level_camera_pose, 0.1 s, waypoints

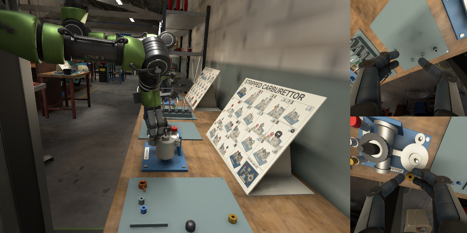R -54 231 585, 11 99 1, 42 -4 -91, 15, tips 0 -17 145, 12 15 146, -12 15 146. L -50 186 878, 14 97 19, -56 24 -79, 40, tips 0 29 146, 12 -28 146, -12 -28 146. Base. Camera 331, 2 28 96, 100 -6 0
R486558396511599501542496409015t500500500i500500500m500500500 L488547469514597519444524421040t500500500i500500500m500500500 B500500500

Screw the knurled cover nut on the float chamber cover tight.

R486558396510599501554495416009t500502501i500496500m500496500 L488547470513597518443523421040
